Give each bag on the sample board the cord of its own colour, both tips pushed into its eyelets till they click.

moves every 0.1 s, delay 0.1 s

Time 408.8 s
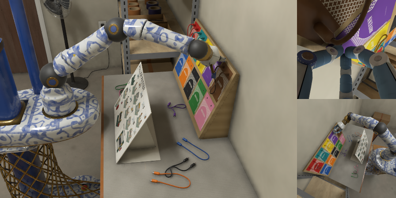C534 R575652555546553572414505551002t500486647i506502646m494502646e469608532

hold
hold
hold
hold
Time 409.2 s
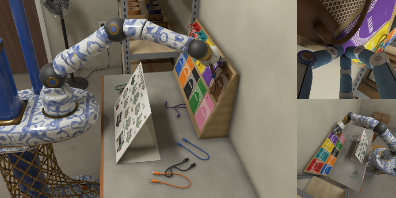C534 R575652555546553572414505551002t500486647i506502646m494502646e469608532

hold
hold
hold
hold
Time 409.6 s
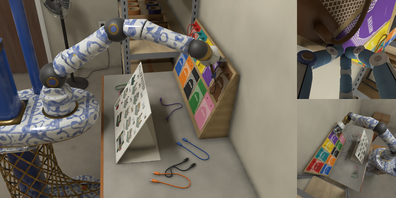C534 R575652555546553572414505551002t500486647i506502646m494502646e469608532

hold
hold
hold
hold
